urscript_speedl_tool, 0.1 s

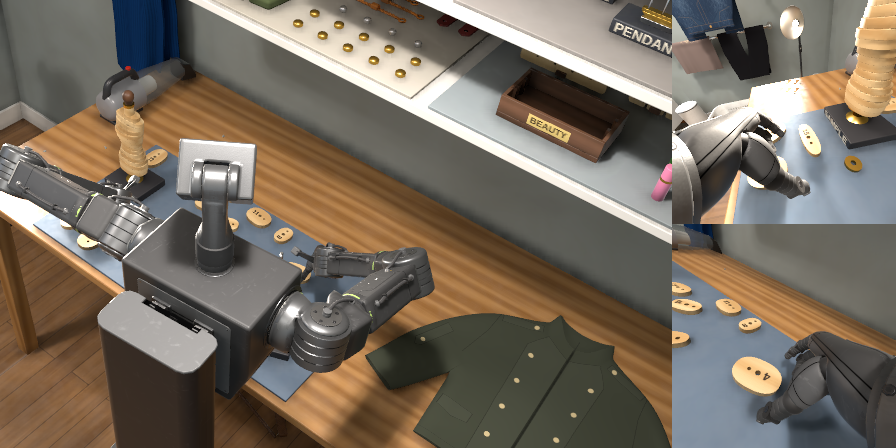R 100 1528 1397, -38 91 15, 36 0 93, 51, tips 13 -4 104, 13 83 105, 5 37 62, -9 33 55, -18 32 50. L -417 1485 1516, 21 86 46, 91 0 -41, 45, tips 13 1 105, 13 -78 105, 5 -36 62, -8 -34 55, -18 -33 50. Base. Camera 1596, 8 70 71, 99 -11 0

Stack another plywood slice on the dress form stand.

speedl(in_tool([0.000, 0.000, 0.000, 0.00, 0.00, 0.00]), a=5) # right
rq_move(91) # right
set_thumb([0.000, 0.000, 0.000]) # right
set_index([0.000, 0.000, 0.000]) # right
set_middle([0.000, 0.000, 0.000]) # right
set_ring([0.000, 0.000, 0.000]) # right
set_little([0.000, 0.000, 0.000]) # right
speedl(in_tool([-0.048, -0.110, 0.008, 0.24, -0.02, -0.40]), a=5) # left
rq_move(111) # left
set_thumb([0.000, 0.000, 0.000]) # left
set_index([0.000, 0.000, 0.000]) # left
set_middle([0.000, 0.000, 0.000]) # left
set_ring([0.000, 0.000, 0.000]) # left
set_little([0.000, 0.000, 0.000]) # left
set_base([0.000, 0.000, 0.00])
